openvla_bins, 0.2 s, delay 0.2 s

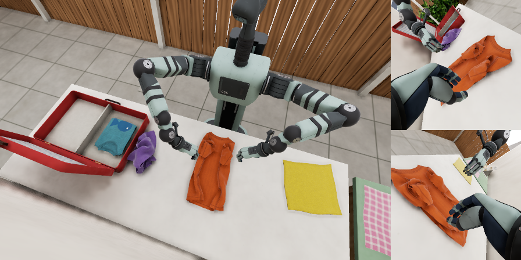R -20 116 1013, 2 49 87, 96 24 -15, 5, tips 13 31 104, 18 48 105, 4 50 105, -11 51 102. L 242 130 1001, 0 48 88, 100 3 -1, 26, tips 13 -20 104, 17 -59 106, 4 -58 105, -10 -59 102. Base. Camera 1082, 0 -48 -87

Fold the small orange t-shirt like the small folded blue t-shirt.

130 125 131 127 131 126 47 128 125 128 128 131 127 128 131 128 128 131 128 127 128 130 128 127 132 92 128 129 128 128 128 128 128 126 128 128 127 128 128 128 128
